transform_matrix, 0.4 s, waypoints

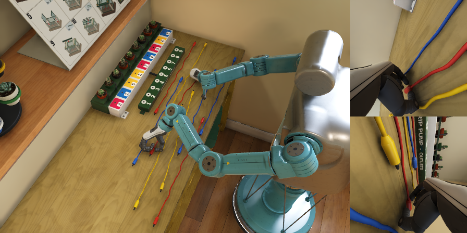R 592 -258 801, -16 -69 -71, 97 -22 0, 11, tips 17 28 106, 17 65 107, 6 43 74. L 633 259 800, -22 50 -84, -91 -42 0, 11, tips 18 -29 106, 17 -66 108, 6 -44 75. Base. Camera 268 850 2035, 23 -54 -81, -92 -40 0
right matrix: 0.159 0.975 -0.157 0.592 0.690 -0.223 -0.688 -0.258 -0.706 0.002 -0.708 0.801; gripper: 0.011; thumb: 0.017 0.028 0.106; index: 0.017 0.065 0.107; middle: 0.006 0.043 0.074
left matrix: 0.351 -0.909 -0.225 0.633 -0.761 -0.417 0.497 0.259 -0.546 -0.003 -0.838 0.800; gripper: 0.011; thumb: 0.018 -0.029 0.106; index: 0.017 -0.066 0.108; middle: 0.006 -0.044 0.075
base: 0.000 0.000 0.000

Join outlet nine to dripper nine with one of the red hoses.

right matrix: 0.159 0.974 -0.159 0.593 0.689 -0.225 -0.689 -0.258 -0.707 0.000 -0.707 0.799; gripper: 0.012; thumb: 0.018 0.028 0.107; index: 0.017 0.066 0.108
left matrix: 0.106 -0.992 -0.069 0.634 -0.832 -0.126 0.541 0.260 -0.545 0.000 -0.838 0.796; gripper: 0.013; thumb: 0.019 -0.028 0.107; index: 0.016 -0.067 0.109; middle: 0.006 -0.044 0.074
